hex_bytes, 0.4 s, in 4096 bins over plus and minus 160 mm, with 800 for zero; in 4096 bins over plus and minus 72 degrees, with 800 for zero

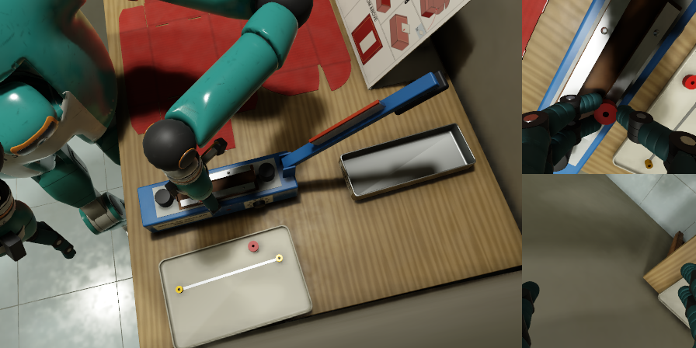R -360 544 50, -23 88 -42, 52 48 71, 126, tips 0 -75 146, 12 74 147, -12 74 147. L -147 728 224, 1 100 -1, 68 -1 -73, 11, tips 0 14 145, 12 -14 146, -12 -14 146. Base. Camera 829, -4 94 34, 100 5 0

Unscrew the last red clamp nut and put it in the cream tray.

8008008008008008000008008008008008008008008008007FF8017C3800800800FFF800800800800800800800800800800800800
